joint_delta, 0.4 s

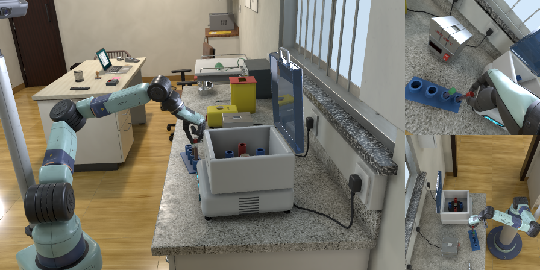R joints 39 -66 68 97 72 71 -15, 110 525 128, 0 0 -100, 65 76 0, 2, tips 15 35 124, 16 60 125, 6 44 69, -10 40 61, -21 40 55. Camera 1037 -322 666, -67 64 -38, 70 71 -5

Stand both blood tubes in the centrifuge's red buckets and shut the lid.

R540574439364438601540498t502511497i502488496m500500495r500500497l500501497
